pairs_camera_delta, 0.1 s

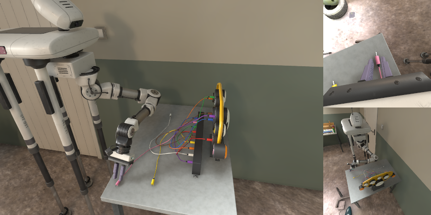R -204 326 905, -17 98 4, -92 -17 35, 22. Base. Camera 1517, -3 -86 -50

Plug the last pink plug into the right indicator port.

position x=+0 y=+15 z=+7 rotation rx=+0.1 ry=+0.2 rz=+0.3 grip=-5 | base forward=+0 left=+0 turn_left=+0.0
